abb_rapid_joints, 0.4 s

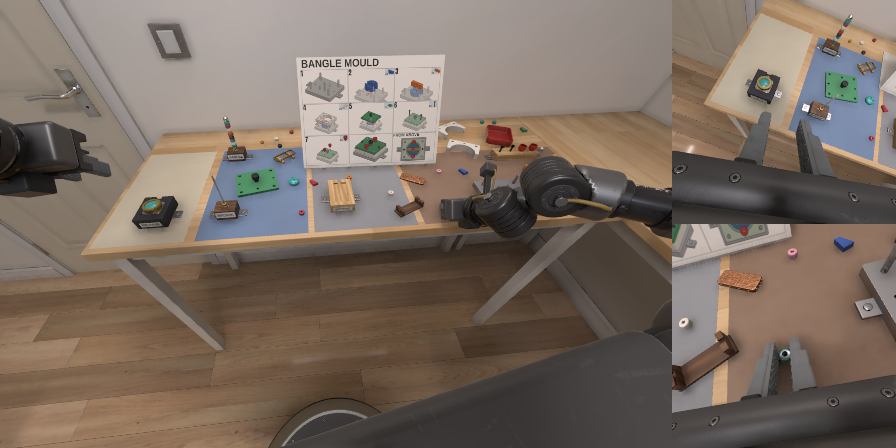R joints 66 74 -76 130 -55 -52 -44, 519 -428 16, 75 -13 -65, -17 -99 0, 14. L joints 144 39 -117 134 -69 -8 1, 522 259 257, 69 0 -73, 0 -100 1, 30. Torso joints 656. Base. Head -15 48. Camera 126 -20 489, 64 -17 -75, -25 -97 0
T_ROB_R: MoveAbsJ [66.4,74.2,-76.3,130.1,-55.1,-52.4,-43.7], vmax, fine, tool0;
T_ROB_R: g_MoveTo 14.4;
T_ROB_L: MoveAbsJ [143.6,39.3,-116.9,133.7,-69.3,-7.9,1.2], vmax, fine, tool0;
T_ROB_L: g_MoveTo 30.0;
Set_torso [655.5];
Set_base [0.0,0.0,0.0];
Set_head [-14.7,48.3];

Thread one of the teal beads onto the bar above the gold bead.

T_ROB_R: MoveAbsJ [69.8,75.6,-73.8,131.8,-57.9,-46.9,-44.0], vmax, fine, tool0;
T_ROB_R: g_MoveTo 0.0;
T_ROB_L: MoveAbsJ [143.7,39.4,-116.9,133.8,-69.4,-7.9,1.2], vmax, fine, tool0;
